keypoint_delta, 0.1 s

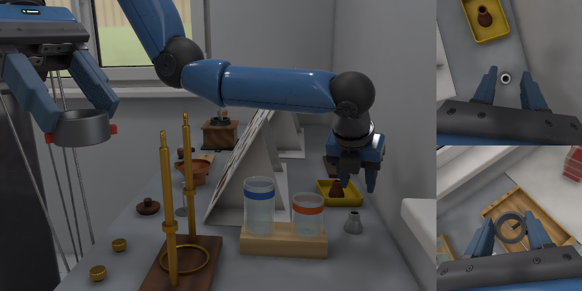R -135 60 343, 58 66 -48, -63 0 -77, 52. L 272 288 682, 28 86 43, 84 0 -55, 40. Base. Camera 397, -1 28 96, 100 3 0

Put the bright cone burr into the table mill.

R500500500493499492506499507 L500502500500501500500501500 B500500500
